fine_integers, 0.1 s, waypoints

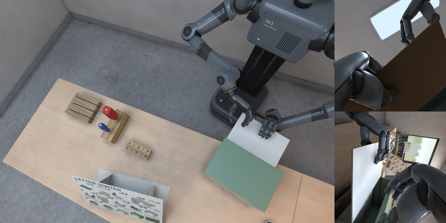R 515 73 192, 78 34 -52, -35 93 9, 36, tips 17 21 124, 26 73 125, 6 73 124, -15 73 121. L 470 205 112, 100 5 7, 7 10 -99, 0, tips 17 -41 123, 24 -54 124, 6 -52 124, -13 -51 120. Base. Camera 879 30 1094, -21 -28 -94, -62 78 -9
51538,7299,19173,-3248,21092,3041,3598,1659,2053,12359,2590,7298,12475,560,7305,12439,-1492,7306,12086,46995,20538,11171,-11127,11640,-11338,0,1680,-4072,12297,2412,-5400,12396,560,-5249,12379,-1293,-5092,12042,0,0,0

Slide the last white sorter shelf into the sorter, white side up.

51512,7286,19118,-3246,21106,3073,3598,1659,2053,12359,2590,7298,12475,560,7305,12439,-1492,7306,12086,47506,20936,10972,-10620,11857,-11335,8,2584,-8492,9383,2213,-2706,10799,560,-3884,11578,-1213,-4539,11776,-2,1,1
